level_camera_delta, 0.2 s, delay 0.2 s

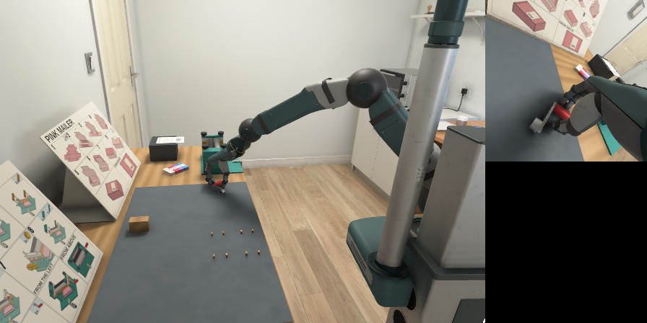R -83 502 982, -5 100 -7, -83 0 56, 36, tips 15 21 124, 24 72 126, 6 71 125. Base. Camera 527, 0 39 92, 100 -1 0

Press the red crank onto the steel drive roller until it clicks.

R500501500500500500492t500508499i500495499m500496499 B500500500
